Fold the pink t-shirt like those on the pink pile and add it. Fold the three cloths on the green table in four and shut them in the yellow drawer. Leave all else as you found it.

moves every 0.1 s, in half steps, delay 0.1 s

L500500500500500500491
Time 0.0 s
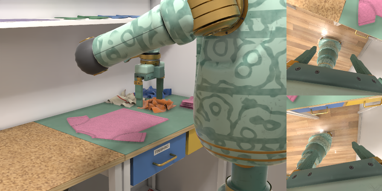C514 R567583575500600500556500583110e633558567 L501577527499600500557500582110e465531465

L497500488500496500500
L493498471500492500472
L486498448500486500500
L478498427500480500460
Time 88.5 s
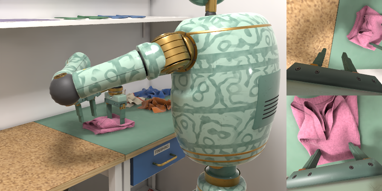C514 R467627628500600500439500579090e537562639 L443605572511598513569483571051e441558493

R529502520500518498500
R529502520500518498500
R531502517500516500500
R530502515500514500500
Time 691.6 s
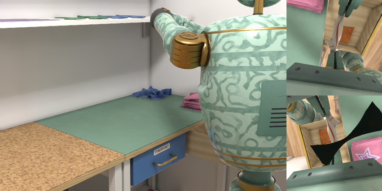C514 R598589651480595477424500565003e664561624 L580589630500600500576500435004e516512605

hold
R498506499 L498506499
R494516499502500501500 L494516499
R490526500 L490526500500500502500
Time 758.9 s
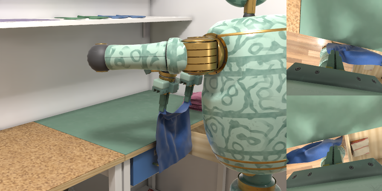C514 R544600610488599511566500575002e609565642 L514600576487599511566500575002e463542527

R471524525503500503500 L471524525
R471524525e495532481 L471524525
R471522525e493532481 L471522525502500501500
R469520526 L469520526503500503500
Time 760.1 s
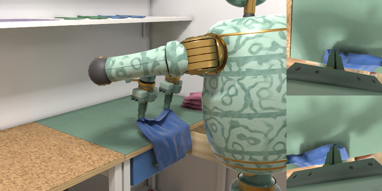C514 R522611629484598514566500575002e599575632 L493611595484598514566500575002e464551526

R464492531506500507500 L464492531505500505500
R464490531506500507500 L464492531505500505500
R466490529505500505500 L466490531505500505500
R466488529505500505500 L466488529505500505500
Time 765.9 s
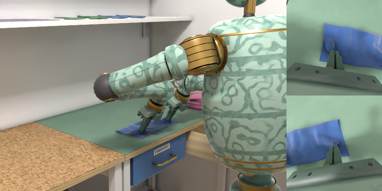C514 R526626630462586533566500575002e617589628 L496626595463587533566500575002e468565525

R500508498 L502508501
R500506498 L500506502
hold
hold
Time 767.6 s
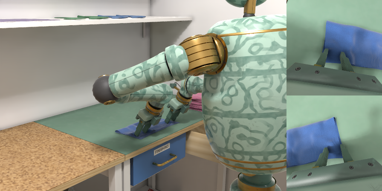C514 R528628632462586533566500575039e620589628 L494628592463587533566500575039e467565521

hold
hold
hold
R500488500 L500488500
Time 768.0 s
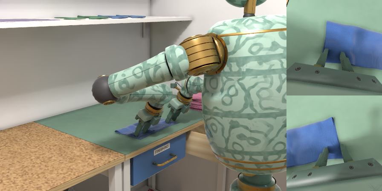C514 R529628633462586533566500575039e620589629 L493628592463587533566500575039e467565521

R500476500e494488510 L500476500
R500470498 L498468500498508499500
R501474498 L499466502496518499500
R501480498500500498500 L495470505495528497500
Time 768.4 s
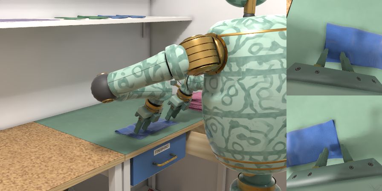C514 R529624633462586533566500575039e620587630 L493624592464587533568500574039e466563520

R501486498 L490478509495532497500
R499490494 L486482511493534498500
R499492494 L483482516493534496500
R501492494500500498500 L482484519493536496500e489472488
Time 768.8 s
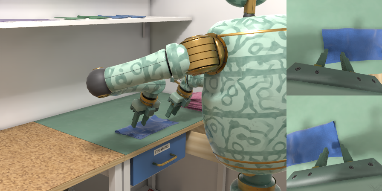C514 R529621632462587533566500575039e619586630 L491618594475589537584502554039e462556516

R501492494500500498503 L479486517493536498503
R500494492 L479488517493534498500
R500494492 L480488519493534496500
R500496492498500499500 L481490517493536496500
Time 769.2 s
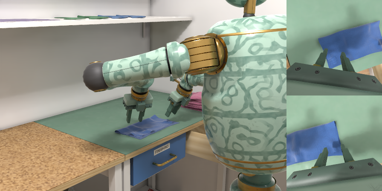C514 R529619631463587533566499575042e618586630 L486616598487592537596501530042e461552515

R500496492 L485492516493536498500
R498498492 L491496513494534499500
R498500492 L493498512494534501500
R498500492 L495498512495536503500
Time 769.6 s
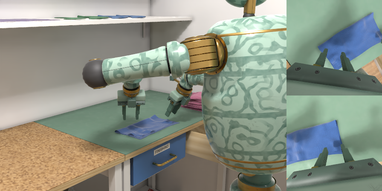C514 R529619629464588532566500575042e617586630 L483614602498594533600501503042e461551516

R498500492 L497498513495536503500
R498498490500500498500 L497498515495536503500
R498498490 L497498515495536505500
R498498490 L499498515495534505500
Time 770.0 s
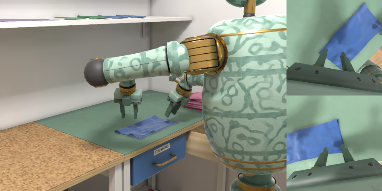C514 R528619627464588532566500575042e615587629 L482614605505596529597502476042e462551520

R497500488 L499496515495534503500
R495500489 L500498516495536503500
R495500489 L500498516497536503500
R495500489 L502498516497534503500
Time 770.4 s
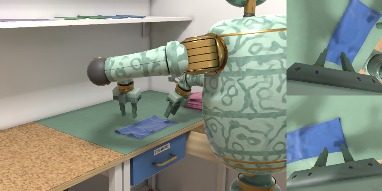C514 R527619625465588532566499575042e614587628 L482614608509597523587503451042e464551526

R495498489500500500503 L502498516495534505503
R495498489 L502498516495534505500
R495500489 L504498516495536503500
R495500489 L504500516495536503500
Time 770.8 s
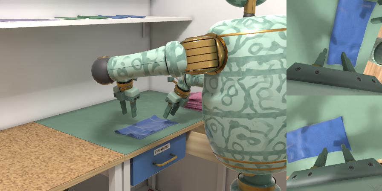C514 R526619623465588532566499575045e612588627 L482614612512598517571503430045e467551532

R495498489 L504500516495534505500
R495498489 L506498515495534505500
R493500489 L507498513495534503500
R493500489500500498500 L507498513495534503500
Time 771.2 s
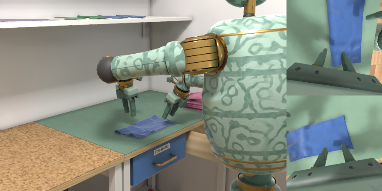C514 R525619620465588532566499575045e610588626 L483614616512599509550502413045e471551540

R493498487 L507500513495534503500
R493498487 L509500512497534505500
R490500486498500500503 L511502512501534506500
R488502484498498500500 L511504512501536506500
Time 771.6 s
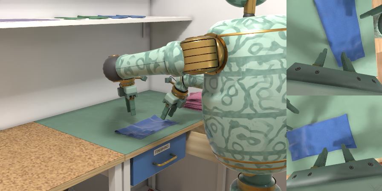C514 R523619618465588531566499575045e608588625 L485614618511599503529500404045e474551544

R488502484 L513504513501536506503e515496521
R486502485 L514506515501534506500
R486504485500498500500 L514508515501534504500
R486504483 L513510513501534504500
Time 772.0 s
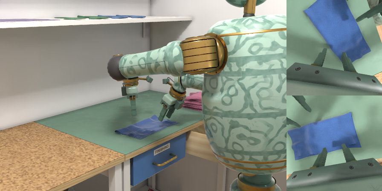C514 R520620615465589530565500576048e604589622 L488615621507600501498501400048e479552550

R484504485 L515512511501534506500
R484506485 L513512509501536506500
R487506487500498498500 L513512509501536504500
R489506486 L512512507501534504500
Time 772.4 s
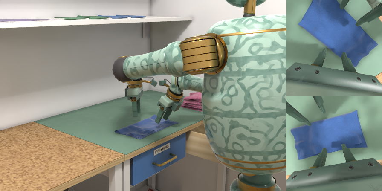C514 R516621612465589530565499576048e601589620 L491618624504600500471501404048e482554553

R489506488500498500503 L510512506501534506500
R491508490 L509514502501536506500
R494508491 L508516500501534504500
R494510493 L505518497502528501500
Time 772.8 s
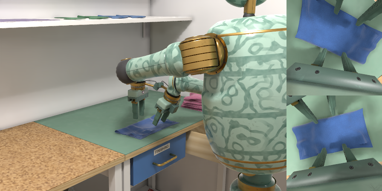C514 R514623609465589529564499577051e599589618 L493621625500600499447500415048e485557554

R497512495 L505520495502520500500
R499508496 L503512495500510500500
hold
L502500500
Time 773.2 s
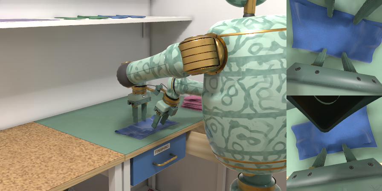C514 R513625609465589529564499577051e599590618 L493625624500600500437500422048e485559553

hold
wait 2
L502500500
L501502498
L503506497
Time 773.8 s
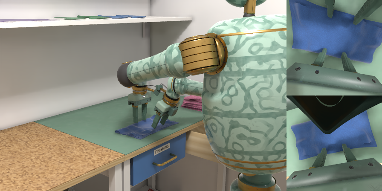C514 R513625609465589529564499577051e599590618 L494625625500600500437500422048e485559553

L503508497
L503508497
L503508497
L501508498
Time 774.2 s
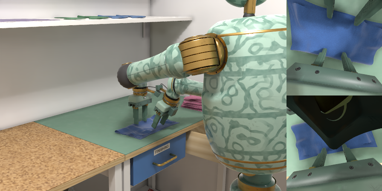C514 R513625609465589529564499577051e599590618 L494627624500600500437500422048e485560553

L500508500
L500508500
L500504500
L500502500
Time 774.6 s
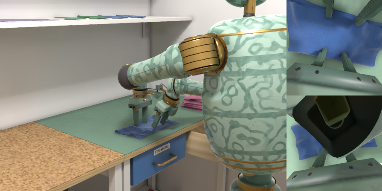C514 R513625609465589529564499577051e599590618 L494629624500600500437500422048e486561553

hold
hold
L500498500
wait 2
L502500500
L502502500
L500502500
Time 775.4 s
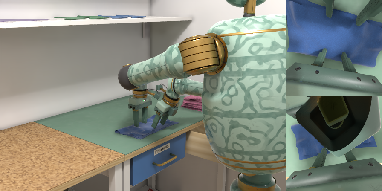C514 R513625609465589529564499577051e599590618 L494629624500600500437500422048e486561553

L498502500
L497502503
L497502503
L497502503
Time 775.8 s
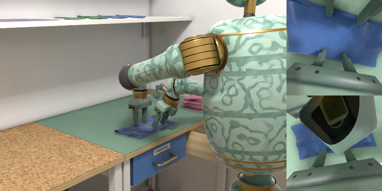C514 R513625609465589529564499577051e599590618 L494629625500600500437500422048e486561554

L497502503
L497502503
hold
L498502500
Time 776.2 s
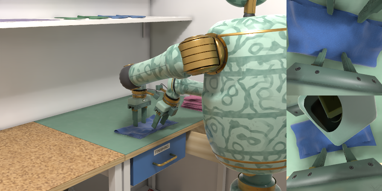C514 R513625609465589529564499577051e599590618 L493629625500600500437500422048e487561554

hold
hold
R498502500
R498504500
R498506500500498502500
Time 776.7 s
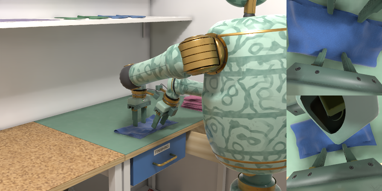C514 R513626609465589529564499577051e598590618 L493629625500600500437500422048e487561554

R498508500
R500508500
R500508500
R500506500500500502497
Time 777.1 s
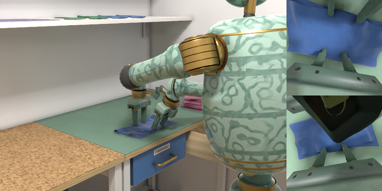C514 R513627609464589529563500578051e599590618 L493629625500600500437500422048e487561554

R500504500500500502509
hold
hold
R500500500
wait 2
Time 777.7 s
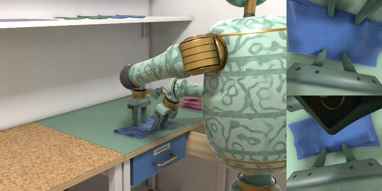C514 R513628609464588529563500578050e600590618 L493629625500600500437500422048e487561554

hold
hold
R500502500
R500504500
R500506500
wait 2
R500506500 L498502500
L496502501
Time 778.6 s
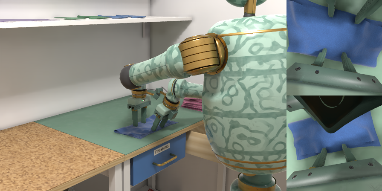C514 R513629609463588530563500578050e600591618 L493629625500600500437500422048e487561554

L495502503
L495502503
R502504500 L495500503
L495500503
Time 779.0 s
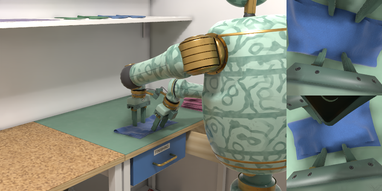C514 R513629609463588530563500578050e600591618 L492629626500600500437500422048e488561555

L495502503
hold
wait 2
R500506500 L500502500
R500506500500500498494 L501504498500500502495
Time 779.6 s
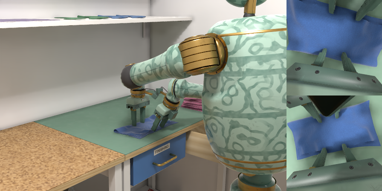C514 R513629609463588530563500578050e600591618 L492629626500600500437500422048e488561555

L501506498
L500506500
hold
R500506500500500500494 L500506498500500500494
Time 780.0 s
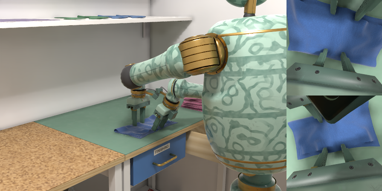C514 R513629609464588530563500578044e600591618 L492629626499600500437500422043e488561555

hold
L500508498
hold
R500508500498500499494 L500508498500500500495
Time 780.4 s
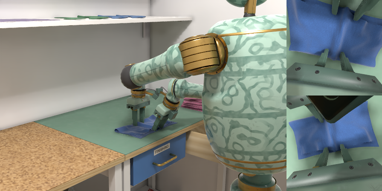C514 R513629609463588530563500578038e600591618 L492629626499600500437500422037e488561555

hold
L500506498500500498497
R500506500
R500506500500500500494 L500508500500500500496
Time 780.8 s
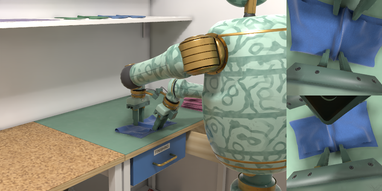C514 R513629609464588529563500578033e600591618 L492629626500600501437500422030e488561555

hold
R500506500500500498494 L500508500500500500494
L500506500
R500508500500500500494 L500506498500500500495
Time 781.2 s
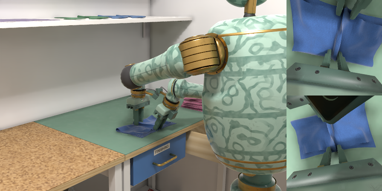C514 R513629609464588530563500578021e599591617 L492629626500600501437500422020e488561555

hold
R502506500 L500508500500500500497
hold
R500508502498500499495 L500506498498500499497
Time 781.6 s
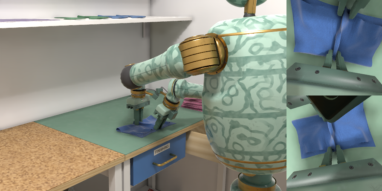C514 R513629609463588530563500578015e600591617 L492629626499600501437500422013e488561555

hold
R500508500500500498497 L500508500500500500497
R500506500
L500506498500500500494
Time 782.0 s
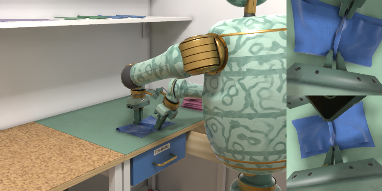C514 R513629609464588530563500578006e600591617 L492629626500600500437500422011e488561555

L500506498500500500494
R500508500 L500508500500500500495
L500508500500500500495
R502506500 L501506498500500500495
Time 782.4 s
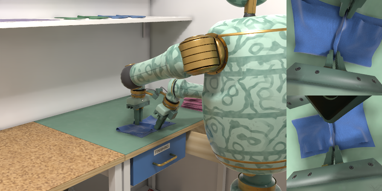C514 R513629609464588530563500578006e600591617 L492629626499600501437500422009e488561555

hold
R500508500 L500508500
hold
hold
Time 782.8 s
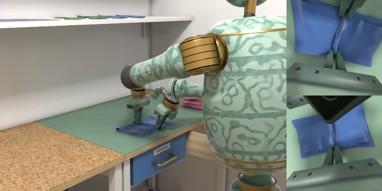C514 R513629609463588530563500578006e600591617 L492629626499600501437500422009e488561555

R500506500
hold
L501506498
R500508500
hold
L500508500
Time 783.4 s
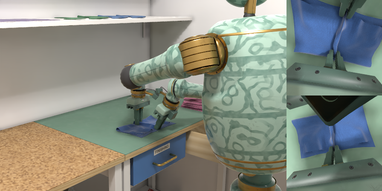C514 R513629609464588530563500578006e600591617 L492629626499600501437500422009e488561555

R500506500
hold
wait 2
R500508500 L501506498
hold
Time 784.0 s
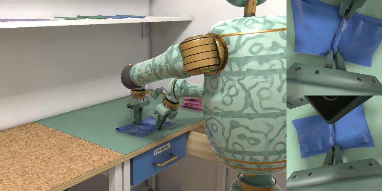C514 R513629609464588530563500578006e600591617 L492629626499600501437500422009e488561555

L500508500
R500506500
hold
hold
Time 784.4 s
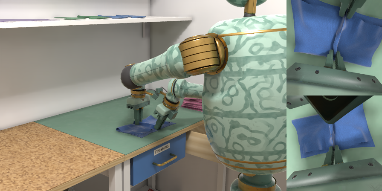C514 R513629609464588530563500578006e600591617 L492629626499600501437500422009e488561555

hold
R500508500
L501506498
hold
L500508500
R502506500
hold
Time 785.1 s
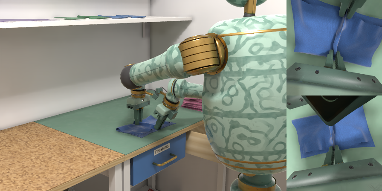C514 R513629609464588530563500578006e600591617 L492629626499600501437500422009e488561555

hold
R500508500
L500506498
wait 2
R500506500 L500508500
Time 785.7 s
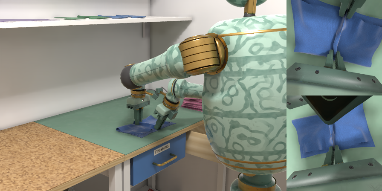C514 R513629609463588530563500578006e600591617 L492629626499600501437500422009e488561555

hold
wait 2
R500508500
L501506498
hold
